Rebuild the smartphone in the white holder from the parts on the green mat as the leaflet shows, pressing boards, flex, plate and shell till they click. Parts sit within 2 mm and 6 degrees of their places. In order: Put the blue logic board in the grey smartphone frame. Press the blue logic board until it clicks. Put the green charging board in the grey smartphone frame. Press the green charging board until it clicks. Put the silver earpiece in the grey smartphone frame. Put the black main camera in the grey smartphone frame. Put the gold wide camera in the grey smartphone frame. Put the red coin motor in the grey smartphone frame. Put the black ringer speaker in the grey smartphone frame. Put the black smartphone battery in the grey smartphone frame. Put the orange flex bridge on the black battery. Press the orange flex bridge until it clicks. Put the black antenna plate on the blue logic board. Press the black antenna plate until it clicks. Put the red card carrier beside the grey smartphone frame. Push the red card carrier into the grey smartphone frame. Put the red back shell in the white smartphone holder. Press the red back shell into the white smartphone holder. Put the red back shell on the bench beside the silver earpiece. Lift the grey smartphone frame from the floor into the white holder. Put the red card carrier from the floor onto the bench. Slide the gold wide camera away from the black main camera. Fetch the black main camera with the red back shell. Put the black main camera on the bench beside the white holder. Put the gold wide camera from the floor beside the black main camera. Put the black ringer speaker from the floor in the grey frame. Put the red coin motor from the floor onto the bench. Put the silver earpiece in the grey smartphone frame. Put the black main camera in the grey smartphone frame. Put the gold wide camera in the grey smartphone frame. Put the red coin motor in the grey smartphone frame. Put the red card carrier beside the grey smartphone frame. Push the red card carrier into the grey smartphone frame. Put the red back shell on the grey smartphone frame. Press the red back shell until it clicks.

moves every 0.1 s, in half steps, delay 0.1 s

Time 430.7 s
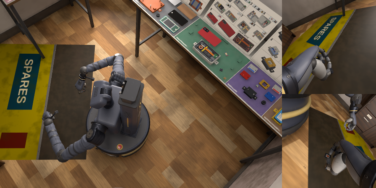C566 R387998476505600498445501417006t518532606i518561608m507544566r490541560l478541554e469941526 L324999416517596521577501436000t518465606i519445608m506456567r490459560l479460554e373948320

R504418520503510503500 L520434459493512505500
R505420518503510503500 L520434459493510505500
R505418518503510505500 L521434458493510505500
R508418515503510505500 L521434458493510505500
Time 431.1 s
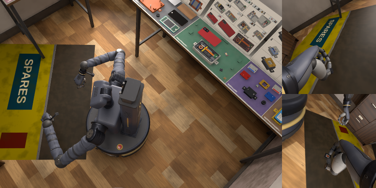C566 R388980481502600500439501421006t518532606i518561608m507544566r490541560l478541554e473931531 L328990407514598515571501430000t518465607i519445608m506456567r490458559l479460554e373941310

R509420514505510504500 L521434458495510506500e504454456
R509420514505510504500 L521434458495510506500
R511418515505510504500 L523434456495510506500
R512418513505512504500 L524436457495510506500
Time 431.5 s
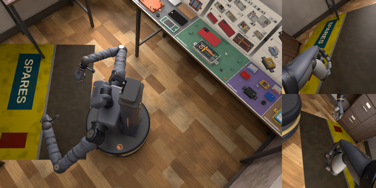C566 R390963484498600503433501426006t518532606i518560608m507544566r490541560l478541554e477921533 L333976398510599510566501425000t518465607i519445608m506456567r490458559l479460554e374932300

R514420512503512503500 L524438457493510508500
R516420512503512503500 L524436457493510508500
R516420512505512504500 L526436456495510506500
R516420512505512504500 L526436456495510506500
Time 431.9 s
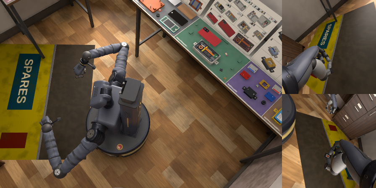C566 R392945487495600506427501432006t518532606i518560608m507544566r490541560l478541554e481912535 L338962388504600505560502420000t518465607i519445608m506456567r490458559l479460554e378923291

R516420512505510504500 L524436457493510508500
R516420512505510504500 L524436457493510508500
R515420510505512504500t499501499i501496498r500501499 L526436456495508506500
R515420510505512504500 L526436456495508506500
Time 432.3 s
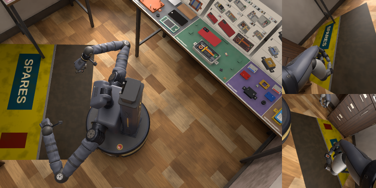C566 R396928490493599510422500438006t518532606i518560608m507544566r490541560l478541554e483906535 L343948378498600501554502416000t518465607i519445608m506456567r490458559l479460554e384915284

R515424510505512504500 L526436456495510506500
R513438509504510501500 L526438456496510507500
R510454506504506501500 L526436456495510509500
R505476504 L524436457493510508500
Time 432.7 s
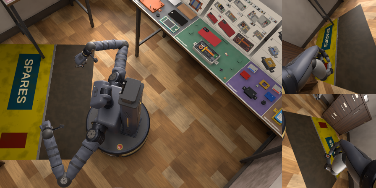C566 R399912492491599514416500445006t517531607i518560608m507544566r490542559l478541554e478907535 L348934369493600498549502413000t518465607i519445608m506456567r490458559l479460554e391908277

L524438457495510506500
L524440457495508506500
R500500500 L523442459495508506500
L518454468496506505500
